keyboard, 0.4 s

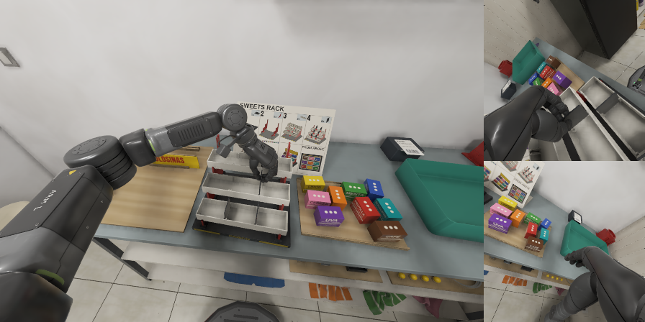R 490 320 36, 0 100 0, 38 0 92, 96, tips 15 -12 123, 21 106 124, 4 106 125, -13 107 122, -28 104 102. L 61 431 382, -2 100 7, -95 -4 32, 0, tips 17 -41 123, 21 -55 123, 4 -53 121, -10 -40 66, -22 -39 60. Base. Camera 611, 0 68 73, 100 0 0

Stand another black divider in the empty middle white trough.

L> d1 f9 w6 k5 j1
